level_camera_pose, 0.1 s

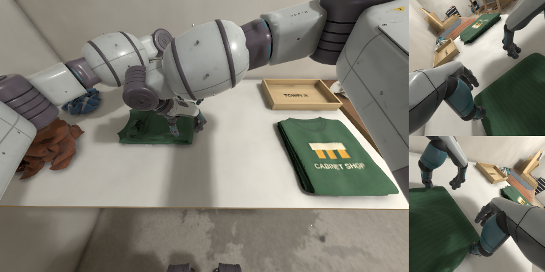R -74 432 371, -6 100 -3, 90 7 44, 61, tips 21 17 153, 30 99 155, 6 99 154. L -70 434 569, -7 100 1, -99 -7 14, 62, tips 21 -17 153, 30 -99 154, 6 -99 155. Base. Head 0 52. Camera 494, 0 79 62, 100 0 0
R481608343494600497590507544061t500500500i500500500m500500500 L482609392493600501401493514062t500500500i500500500m500500500 B500500500 E500500

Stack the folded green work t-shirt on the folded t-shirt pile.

R482609343494600497590507544061
